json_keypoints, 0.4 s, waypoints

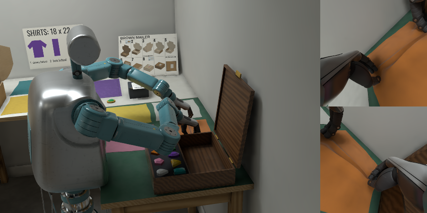R 572 1 15, 7 -1 -100, 97 -22 7, 0, tips 16 41 123, 21 55 125, 4 56 124. L 618 186 14, 3 0 -100, -98 22 -3, 18, tips 16 -32 123, 21 -63 124, 4 -67 125. Base. Camera -109 -1435 899, 32 86 -41, 93 -37 -5
{"right": {"points": [563.6, 2.6, 134.4, 561.9, 3.1, 14.0, 581.4, -1.2, 15.3], "thumb": [15.9, 40.7, 122.8], "index": [21.3, 54.9, 124.7], "middle": [4.5, 56.0, 123.9]}, "left": {"points": [614.8, 186.8, 134.2, 599.3, 190.6, 13.8, 636.3, 182.4, 14.7], "thumb": [15.8, -31.9, 123.0], "index": [20.8, -63.1, 124.5], "middle": [4.3, -66.5, 124.8]}, "base": [0.0, 0.0, 0.000]}

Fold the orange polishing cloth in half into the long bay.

{"right": {"points": [564.0, 2.3, 132.4, 562.1, 2.7, 12.0, 581.6, -1.7, 13.3], "thumb": [16.9, 55.6, 116.7], "index": [20.3, 44.2, 120.4], "middle": [4.7, 53.0, 122.9]}, "left": {"points": [610.7, 188.3, 132.3, 603.3, 190.1, 12.1, 622.8, 185.8, 12.5], "thumb": [16.7, -46.3, 118.9], "index": [20.8, -52.5, 121.7], "middle": [4.3, -57.3, 122.8]}, "base": [-0.1, 0.1, 0.000]}
